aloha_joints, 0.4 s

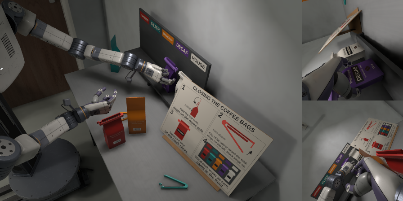R joints 71 42 -115 110 117 51 45, 535 -12 209, 26 96 9, 97 -26 0, 22, tips 15 21 124, 15 73 125, 7 44 74, -10 40 66, -21 39 59. L joints 44 17 -39 67 2 -31 -39, 806 186 142, 79 48 -39, -52 85 1, 62, tips 14 -9 124, 24 -85 125, 6 -86 125, -10 -42 56, -22 -42 51. Torso joints 715. Base. Camera 745 -743 891, -2 71 -71, 100 4 1
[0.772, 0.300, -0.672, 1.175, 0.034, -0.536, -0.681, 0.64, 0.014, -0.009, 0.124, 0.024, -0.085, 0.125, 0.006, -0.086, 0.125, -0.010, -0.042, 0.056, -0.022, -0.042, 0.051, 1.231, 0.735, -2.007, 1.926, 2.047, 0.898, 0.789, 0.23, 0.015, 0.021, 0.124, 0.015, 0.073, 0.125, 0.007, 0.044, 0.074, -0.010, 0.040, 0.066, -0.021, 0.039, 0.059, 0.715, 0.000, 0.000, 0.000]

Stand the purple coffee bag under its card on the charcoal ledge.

[0.765, 0.299, -0.672, 1.167, 0.023, -0.519, -0.680, 0.49, 0.014, -0.029, 0.122, 0.023, -0.075, 0.125, 0.006, -0.076, 0.124, -0.010, -0.043, 0.056, -0.022, -0.042, 0.051, 1.230, 0.735, -2.008, 1.926, 2.047, 0.898, 0.789, 0.23, 0.015, 0.021, 0.124, 0.015, 0.073, 0.125, 0.007, 0.044, 0.074, -0.010, 0.040, 0.066, -0.021, 0.039, 0.059, 0.715, 0.000, 0.000, 0.000]
